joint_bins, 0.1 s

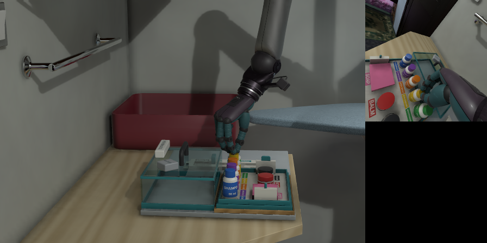R joints -11 59 -2 110 -62 -33 16, 467 161 120, 0 0 -100, 52 85 1, 2, tips 15 37 125, 24 54 125, 6 55 125, -10 40 66, -22 39 59. Torso joints 856. Base. Camera -86 1557 541, 44 -87 -23, -90 -44 -2

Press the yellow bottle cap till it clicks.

136 128 126 125 114 125 134 6 128 128 128 128 129 128 128 128 128 128 128 128 128 128 128 128 128 128 128
